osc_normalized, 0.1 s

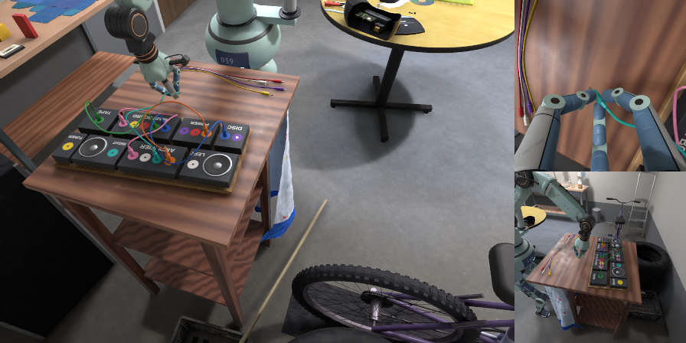R 463 -37 914, -27 8 -96, 92 -26 -28, 10, tips 0 -15 145, 11 5 146, -11 5 146. Base. Camera 1146 456 1478, -60 -21 -77, -27 96 -5

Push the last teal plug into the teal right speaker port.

[0.000, 0.001, 0.003, 0.000, 0.000, 0.000, 1.00, 0.000, 0.000, 0.000, 0.000, 0.000, 0.000, -0.003, 0.009, 0.000, 0.000, 0.000, 0.000]
